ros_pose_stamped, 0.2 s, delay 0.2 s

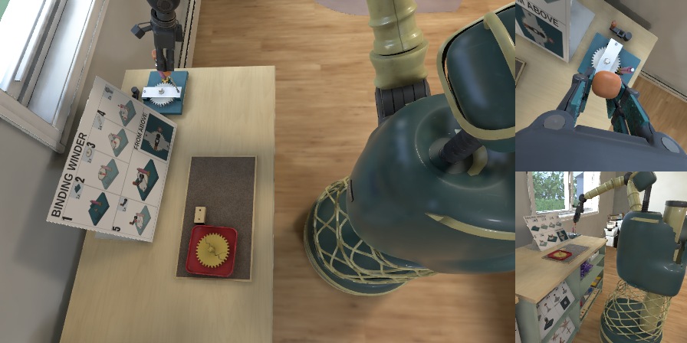R 757 -389 954, 33 4 -94, 19 -98 3, 31. Base. Camera 395 270 1668, 8 -37 -93, -100 -2 -8
pose: {position: {x: 0.7569, y: -0.3890, z: 0.9545}, orientation: {x: -0.981, y: -0.095, z: -0.167, w: 0.003}}
gripper: {position: 0.0311}
base: {forward: 0.0000, left: 0.0000, turn_left: 0.000}

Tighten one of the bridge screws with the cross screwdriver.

pose: {position: {x: 0.7579, y: -0.3887, z: 0.9489}, orientation: {x: -0.987, y: 0.010, z: -0.158, w: -0.007}}
gripper: {position: 0.0227}
